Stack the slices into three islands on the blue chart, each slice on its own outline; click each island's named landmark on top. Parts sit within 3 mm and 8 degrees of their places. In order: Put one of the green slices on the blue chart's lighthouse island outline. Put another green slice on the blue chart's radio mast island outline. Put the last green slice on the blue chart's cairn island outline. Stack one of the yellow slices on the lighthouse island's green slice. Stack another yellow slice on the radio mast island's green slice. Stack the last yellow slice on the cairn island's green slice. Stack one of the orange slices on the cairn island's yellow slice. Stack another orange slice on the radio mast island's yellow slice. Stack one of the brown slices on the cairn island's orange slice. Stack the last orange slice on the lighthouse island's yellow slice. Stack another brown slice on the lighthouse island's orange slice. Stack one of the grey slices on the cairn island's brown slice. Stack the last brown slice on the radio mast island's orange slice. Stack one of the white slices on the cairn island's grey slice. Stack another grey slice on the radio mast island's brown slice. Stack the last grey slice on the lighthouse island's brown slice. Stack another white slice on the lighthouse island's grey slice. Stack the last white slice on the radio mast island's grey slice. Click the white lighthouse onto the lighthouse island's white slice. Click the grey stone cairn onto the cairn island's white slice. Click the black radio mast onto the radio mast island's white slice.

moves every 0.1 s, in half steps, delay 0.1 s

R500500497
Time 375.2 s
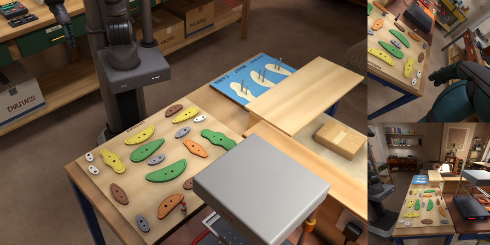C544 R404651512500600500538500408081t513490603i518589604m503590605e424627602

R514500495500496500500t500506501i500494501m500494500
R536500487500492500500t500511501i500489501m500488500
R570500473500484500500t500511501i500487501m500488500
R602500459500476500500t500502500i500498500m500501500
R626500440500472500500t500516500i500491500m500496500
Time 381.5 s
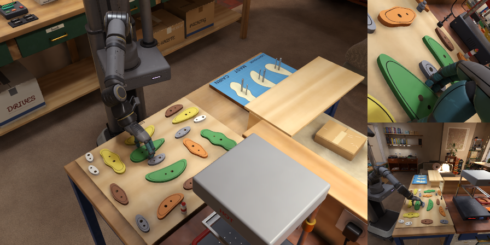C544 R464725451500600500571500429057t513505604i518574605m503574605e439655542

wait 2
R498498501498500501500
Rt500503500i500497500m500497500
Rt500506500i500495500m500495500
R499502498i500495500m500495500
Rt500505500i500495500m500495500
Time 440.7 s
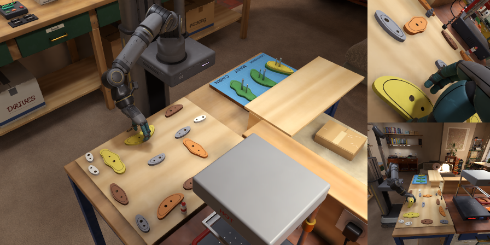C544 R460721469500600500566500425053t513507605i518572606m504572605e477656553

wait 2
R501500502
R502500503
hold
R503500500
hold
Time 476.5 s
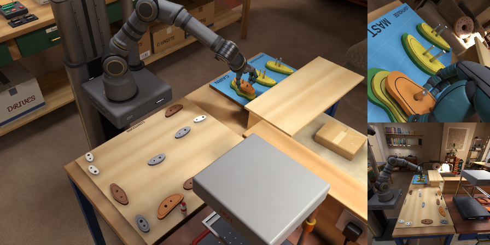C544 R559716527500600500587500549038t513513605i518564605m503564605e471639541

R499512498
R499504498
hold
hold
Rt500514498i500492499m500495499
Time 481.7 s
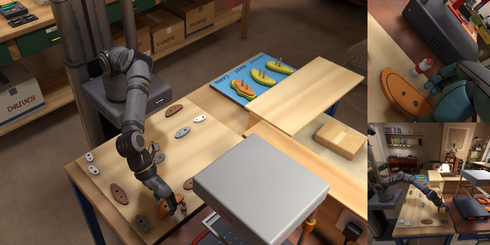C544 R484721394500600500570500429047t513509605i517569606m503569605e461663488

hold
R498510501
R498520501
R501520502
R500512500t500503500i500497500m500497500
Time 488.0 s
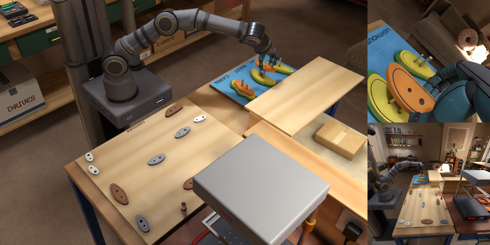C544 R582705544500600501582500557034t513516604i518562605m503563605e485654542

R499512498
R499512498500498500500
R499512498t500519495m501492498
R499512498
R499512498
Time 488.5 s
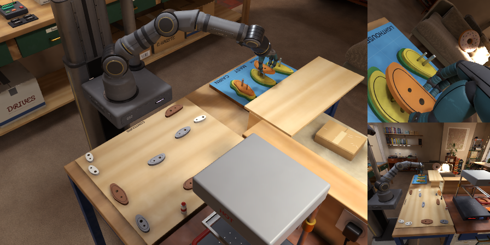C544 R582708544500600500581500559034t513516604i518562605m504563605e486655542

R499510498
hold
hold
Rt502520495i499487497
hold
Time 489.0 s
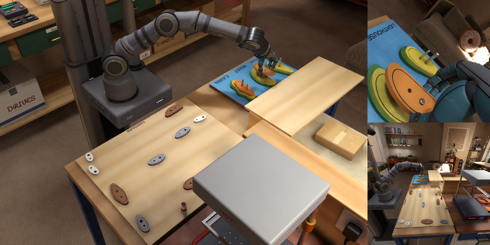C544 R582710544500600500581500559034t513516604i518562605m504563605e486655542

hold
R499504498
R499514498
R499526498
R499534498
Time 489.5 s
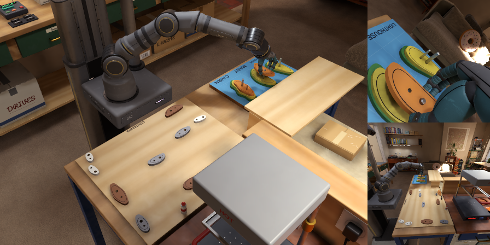C544 R582711544500600500581500559034t513516604i518562605m504563605e486655542

R499534498
R499526498
R499516498e503508508
hold
hold
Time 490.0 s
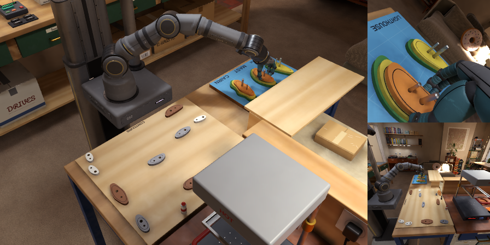C544 R582717544500600500581500559034t513516604i518562605m504563605e487656542

hold
Rt502519496i499488498
Rt501509498i500494499m500496499
Rt499500500i501500500m500501500
Rt499499500i500501500
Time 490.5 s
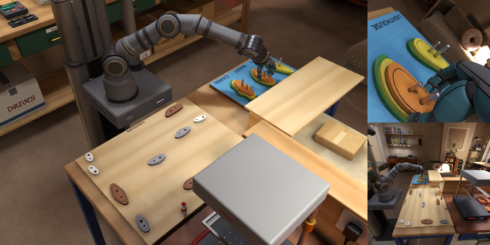C544 R582717544500600500581500559035t514515604i518562605m504563605e487657543

Rt500499500i500502500m500502500
Rt500499500i500502500m500502500
Rt500498500i500502500m500503500
Ri500502500m500502500
Ri499500500m500499500
R498484497t500495500i500504500m500503500
R496460495500502500500t500496500i500504500
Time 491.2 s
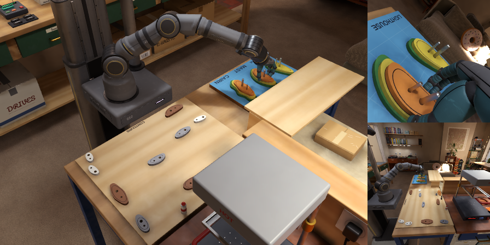C544 R582717544500600500581500559042t513512604i517566605m504567605e487656543

R488430479500510500500m500504500
R474408454500524500500t500502500i500499500m499500500
R456404423500538500500t500503500i500499500m500499500
R439414398500552500500t500508500i500495500m500497500
R428434381500560500500t500503500i500497500
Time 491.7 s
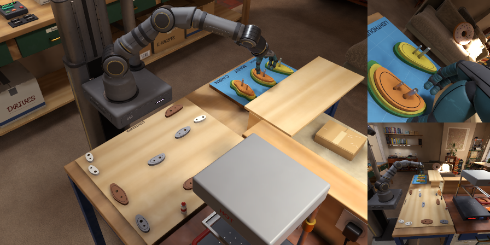C544 R578704538500600500587500549046t513510604i518569605m503569605e481649542

R421450372501566502500t500505500i500497500e427438504
R415462368501570502500t500499500i501500500m500498500e430448504
R410470367501572502500i500501500e434456503
R407476367498572501500i500501500e437464501
R404482370498572501500e443470499
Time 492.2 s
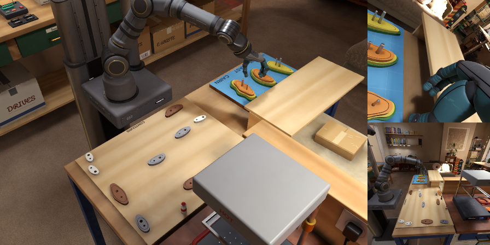C544 R561692511500600501600500502040t513514604i518566605m504566605e466636543

R402486371498572501500e450476498
R398488372498572501500e459482499
R396492373498572501500
R395494374498572501500
R393496378498574501500
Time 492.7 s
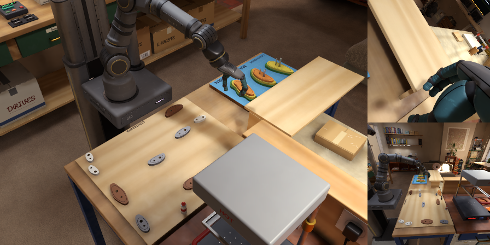C544 R539689484500600500587500451041t513513604i518566605m504566605e455630542

R391498379498574501500e510504510
R388500382498574501500e525510513
R385500384498572501500e539516508
R383502385498572501500
R380506388498572501500
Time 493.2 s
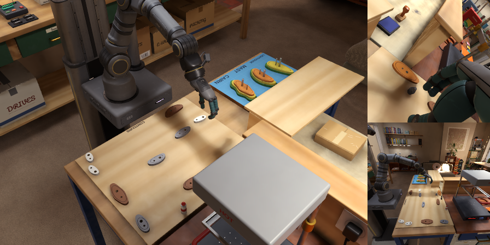C544 R513689456501600500543500410041t513513604i518566605m504566605e458632543

R380510391500572503500
R378514395498572501500
R375518397498572501500
R374522400498572501500
R374530403500572500500
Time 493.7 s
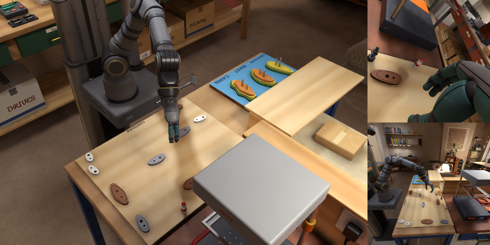C544 R486692433500600500490500400041t513513604i518566605m504566605e470639534

R375538407500570500500
R376550412500568500500e538566402
R378560418498564501500
R392574429498556501500
R410580443498546501500
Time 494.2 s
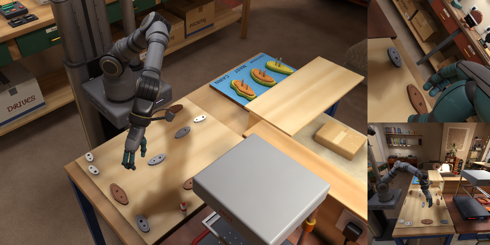C544 R459702414500600500443500418041t513513604i518566605m504566605e477652513

R437582461500534500500
R458576475500522500500
R476564486500514500500
R487548493
R493532498
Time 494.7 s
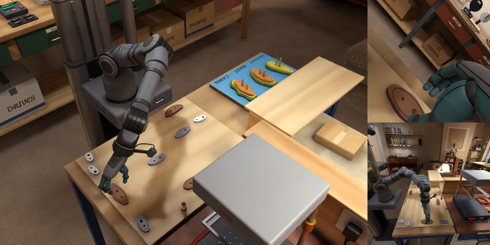C544 R448717407500600501427501432041t513513604i518566605m504566605e477660504

hold
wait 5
R500500500
hold
hold
R502510499
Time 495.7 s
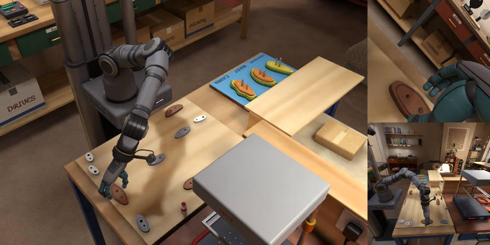C544 R447721407500600500426500433041t513513604i518566605m504566605e477662503

R502520499
R502520499
R500512500t500503500i500497500m500498500
R500506500t500505500i500495500m500495500
Ri500495500
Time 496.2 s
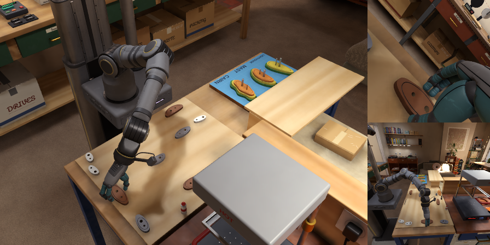C544 R447724407500600500426500433038t513514604i518565605m504565605e478663503

Rt500504500i500495500m500495500
Rt500501500i500499500m500501500
Rt500508498i500495499m500499499
Rt501517496i499491498m500496499
Rt502521495i499487497m500494498
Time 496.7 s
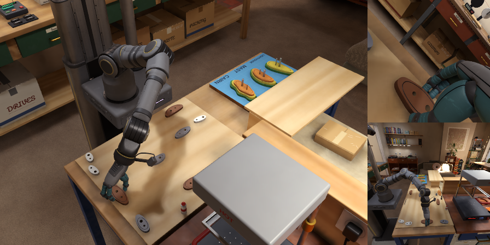C544 R447725407500600500426500433033t513517604i518562605m504562605e478663503

R499496498t502519495
R500480500t502520495i500486497m500493498
R504456505
R522428526
R542410551500502500500
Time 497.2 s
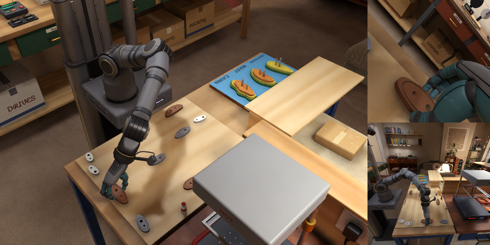C544 R447722407500600500426500433031t513518604i518562605m503561605e477662503

R567416580500504500500e529466586
R582432599e535474604
R594454612500504500500
R598468616500506500500
R599480618
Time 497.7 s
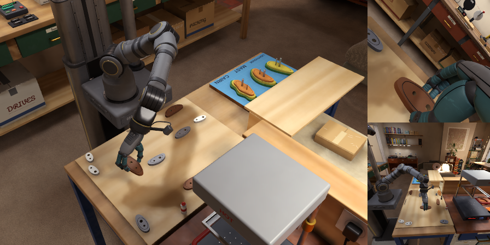C544 R464705426500600499425500434031t513518604i518562605m503561605e484655526

R600486620501506502500
R600492620
R602496621503506500500e508520598
R600498620
R600500620502506499500
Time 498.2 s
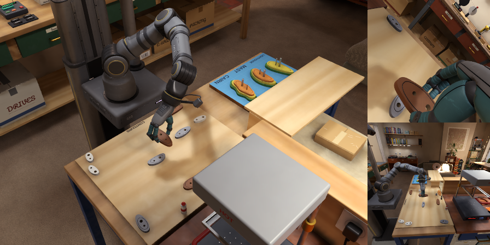C544 R486703452500600500422500437031t513518604i518561605m503561605e487657549

R600500620
R600500620500506500500
R597500615
R592500609503504500500
R580502597503504500500e499522531
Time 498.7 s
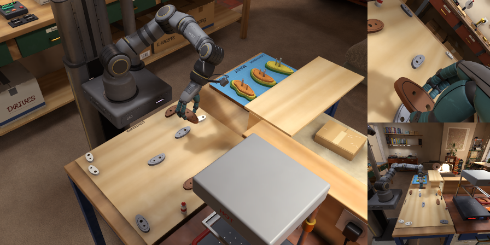C544 R507703477500600499420499440031t513518604i518561605m503561605e485661563

R571502584e502522522
R557500567
R546500553502502499500
R532500538
R524500527500502500500
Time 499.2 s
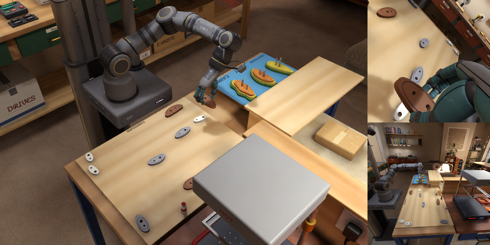C544 R521703493500600500419500441031t513518604i518561605m503561605e485665566

hold
hold
R500500500
R499500498502500499500
hold
B500501500
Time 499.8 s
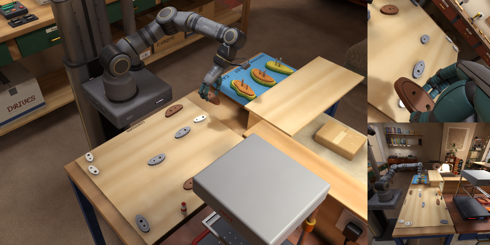C544 R523703496500600500419500442031t513518604i518561605m503561605e486665566

B500508500
B500521500
B500537500
B500549501
B500557501
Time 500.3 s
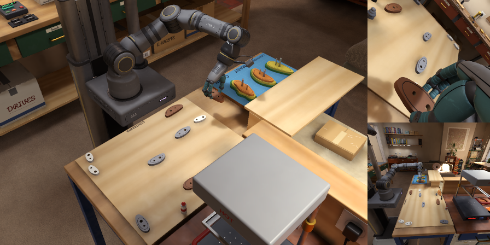C544 R531703503500600500419501442031t513518604i518561605m503561605e496665575

B500560501
B500559501
B499553501
B499542500
B500528500
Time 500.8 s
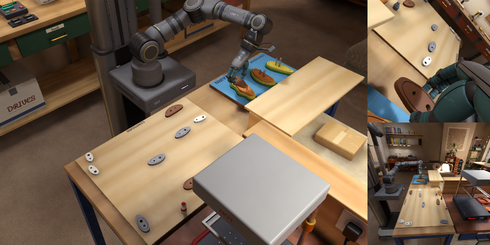C544 R552703521500600500419500442031t513518604i518561605m503561605e514665591

B500513500
hold
hold
hold
Rt503520495m500494499
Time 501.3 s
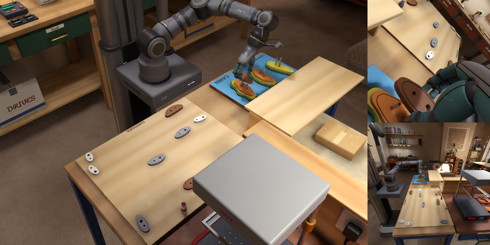C544 R557703526500600500419500442031t513518604i518561605m503561605e519665596

hold
hold
R504504502
R508508507
R508510507
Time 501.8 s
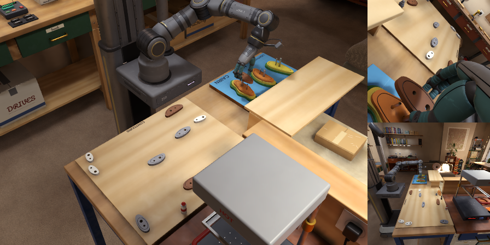C544 R558703526500600500419500442031t513518604i518562605m503560605e519665596

R502510503
hold
hold
hold
hold
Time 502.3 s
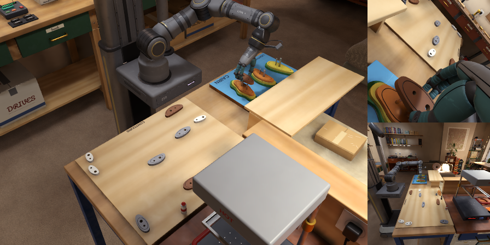C544 R559705527500600500419500442031t513518604i518562605m503560605e520666596

hold
hold
R498500497
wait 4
R499502498498498501500
R499506498498496501500
R499510498
R500512497
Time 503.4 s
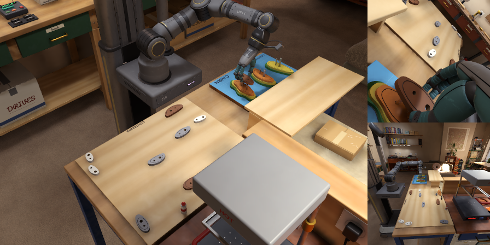C544 R558706527500600500419499441031t513518604i518562605m503560605e519666597

R502514499
R500514500
R499514498
R499514498
R499514498
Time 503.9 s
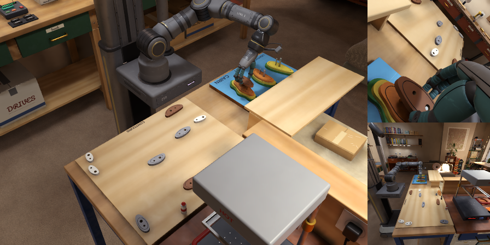C544 R558709527500600499420499440031t514518604i518562605m503560605e520667598

R499514498t501520494i499486496m501494498
R499512498
R499512498
R499512498
R499514498
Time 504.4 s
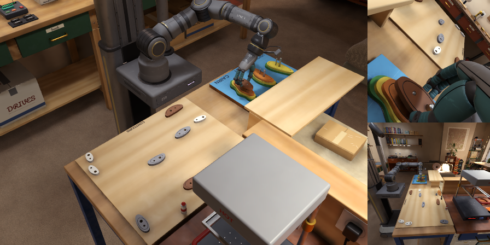C544 R558712527500600499420499440031t513518604i518561605m504560605e520668598

R499514498
R499514498
R499512498
hold
hold
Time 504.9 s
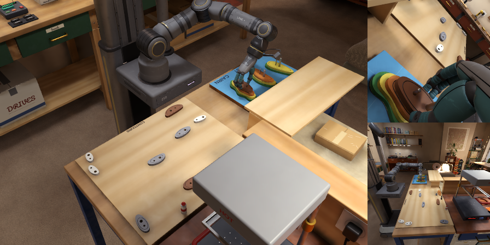C544 R558715527500600499420499440031t513518604i518561605m504560605e520669598

hold
Rt501517496i499488497m500495498
Rt500507499i500495499m500498499
Rt500499500i500501500m500501500
Rt500499500
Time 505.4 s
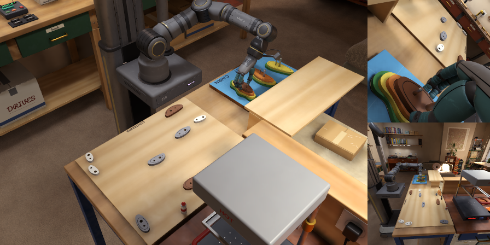C544 R558715527500600499420499440032t513517604i517562605m504561605e520669598

hold
R499480498i500501500m500501500
R498456497t500498500i500503500m500503500
R485424481502492499500t500495500i500506500m500506500
R469402460502482499500t500497500i500502500m500502500e483456491
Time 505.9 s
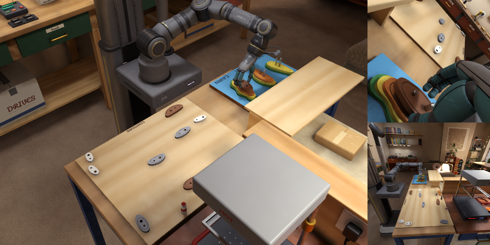C544 R558709527500600499420499439039t513514604i518566605m504565605e519667598

R449412428502468499500t500499500i500499500
R431440402500456500500t500501500
R424470379500448500500
R425488368498446501500t500501500
R433498362498444501500
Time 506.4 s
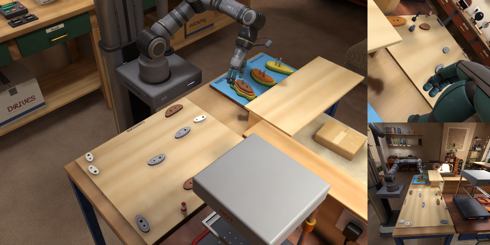C544 R546696509501600501440501420040t513513604i518565605m504565605e515657596

R442500360498444501500
R452502360498444501500
R461502358497446500500
R473504361499448498500
R483504367499450498500
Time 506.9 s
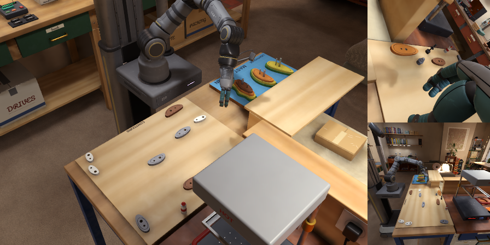C544 R535697480499600501476501403039t513513604i518565605m504565605e511646581

R490508376499454498500
R496512384499458498500
R504518391499460498500
R509524391499460498500e493524396
R515534395498462497500
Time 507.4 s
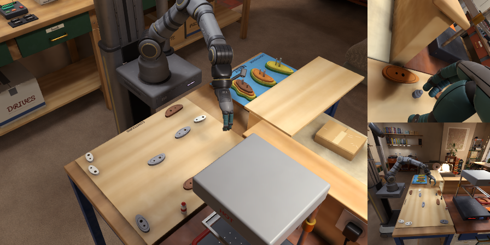C544 R533699454499600501509501400039t513513604i518565605m504565605e506642556

R517546398498462497500
R517558408500466497500
R516568422500470497500
R514574443500478497500
R512574463499486498500
